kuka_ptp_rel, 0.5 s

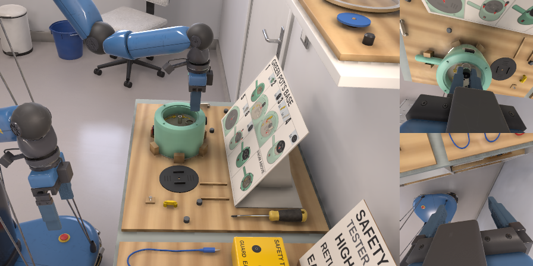R joints 27 -9 128 0 -107 -35, 365 -360 148, 18 -9 -98, 14 -98 11, 94. L joints -11 31 78 0 -109 21, 601 113 165, 0 0 -100, 18 -98 0, 16. Torso joints 826. Base. Camera 710 -992 870, -6 81 -59, 99 13 7

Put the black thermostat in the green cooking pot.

R: PTP_REL {A1 0.15, A2 -0.14, A3 0.19, A4 0.07, A5 0.00, A6 -0.12}
L: PTP_REL {A1 -0.54, A2 -2.31, A3 0.68, A4 -0.02, A5 1.69, A6 0.54}
L: GRIP(0.0)
